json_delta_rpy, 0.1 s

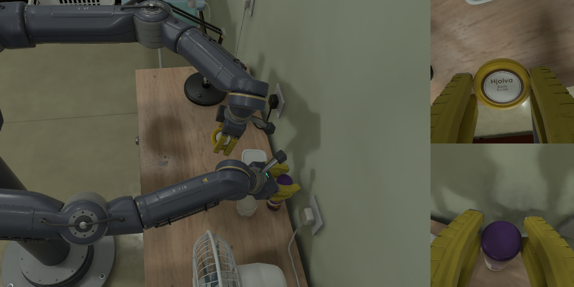R 912 149 159, 67 47 -57, 58 -82 0, 44. L 706 209 215, -18 11 -98, 5 -99 -12, 62. Camera 750 -390 1093, -6 55 -84, 98 21 7

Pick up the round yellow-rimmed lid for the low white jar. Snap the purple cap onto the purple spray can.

{"right": {"position": {"x": 0.0, "y": 0.0, "z": -3.2}, "grip": 0.26}, "left": {"grip": 0.45}}
